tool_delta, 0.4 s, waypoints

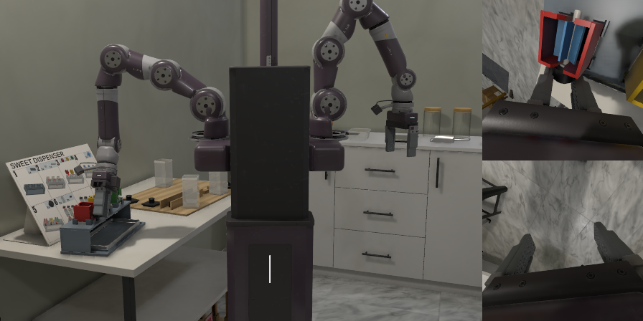R 500 293 1689, 0 100 0, -37 0 93, 94. L -441 470 1631, -6 89 -45, 15 46 88, 31. Base. Camera 592, 0 19 98, 100 1 0

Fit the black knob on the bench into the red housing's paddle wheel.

R500500500500500500500 L500500500500500500515 B500500500
